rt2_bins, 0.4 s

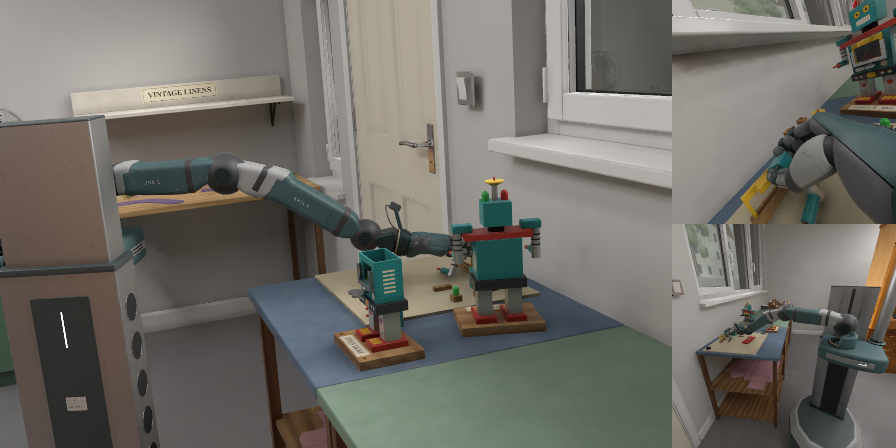R 109 -880 69, 58 -71 -40, -75 -66 8, 18, tips 15 30 125, 24 63 126, 6 63 125. Base. Camera -1686 -757 557, 97 9 -22, 8 -99 -8

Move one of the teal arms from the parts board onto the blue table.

0 131 136 145 131 131 130 251 128 130 128 128 126 128 128 127 128 128 128 128
